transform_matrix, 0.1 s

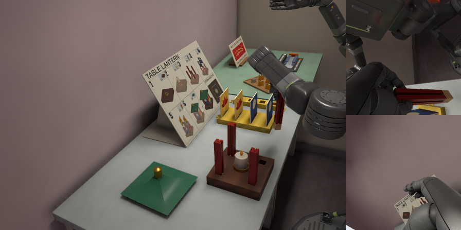R 442 -252 492, 16 99 3, 99 -17 3, 96, tips 15 -12 123, 21 106 124, 4 106 125, -13 107 122, -28 104 102. L 355 159 223, 24 -39 -89, 85 52 0, 6, tips 15 -33 123, 16 -64 125, 6 -45 62, -10 -42 56, -22 -41 51. Base. Camera 199 1169 725, 46 -74 -49, -87 -48 -9
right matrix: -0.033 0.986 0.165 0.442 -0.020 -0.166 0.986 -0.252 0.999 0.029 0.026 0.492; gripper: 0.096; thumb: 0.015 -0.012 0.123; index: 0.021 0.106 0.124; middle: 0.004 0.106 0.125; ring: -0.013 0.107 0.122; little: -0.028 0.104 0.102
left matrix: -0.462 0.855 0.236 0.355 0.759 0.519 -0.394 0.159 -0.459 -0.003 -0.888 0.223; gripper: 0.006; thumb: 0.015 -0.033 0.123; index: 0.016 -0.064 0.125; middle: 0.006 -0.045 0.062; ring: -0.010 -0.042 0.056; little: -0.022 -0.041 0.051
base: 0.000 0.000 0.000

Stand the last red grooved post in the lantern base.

right matrix: -0.033 0.986 0.165 0.442 -0.020 -0.165 0.986 -0.252 0.999 0.029 0.025 0.492
left matrix: -0.355 0.919 0.173 0.360 0.819 0.395 -0.416 0.216 -0.451 -0.006 -0.892 0.219; gripper: 0.000; thumb: 0.020 -0.073 0.102; index: 0.023 -0.023 0.102; ring: -0.011 -0.043 0.056; little: -0.021 -0.041 0.052
